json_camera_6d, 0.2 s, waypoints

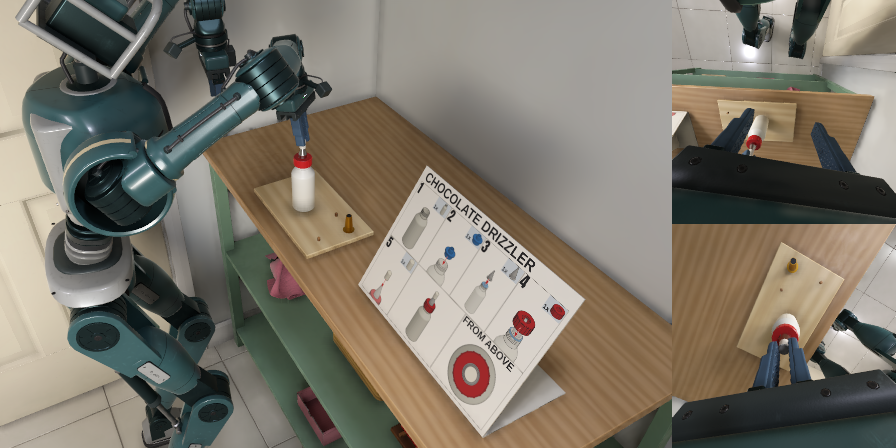R -77 -196 1450, 13 81 58, -35 58 -73, 13. L -255 -271 1379, 0 78 63, -33 -59 74, 76. Base. Camera 965, 0 -78 -63
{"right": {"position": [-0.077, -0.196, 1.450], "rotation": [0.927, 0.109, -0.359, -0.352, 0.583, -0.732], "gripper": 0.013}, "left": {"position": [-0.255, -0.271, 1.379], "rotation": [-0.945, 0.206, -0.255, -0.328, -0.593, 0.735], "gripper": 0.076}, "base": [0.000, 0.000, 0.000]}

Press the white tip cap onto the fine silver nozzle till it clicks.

{"right": {"position": [-0.077, -0.193, 1.452], "rotation": [0.927, 0.109, -0.359, -0.352, 0.583, -0.732], "gripper": 0.000}, "left": {"position": [-0.255, -0.271, 1.380], "rotation": [-0.945, 0.206, -0.256, -0.328, -0.593, 0.735], "gripper": 0.076}, "base": [0.000, 0.000, 0.000]}
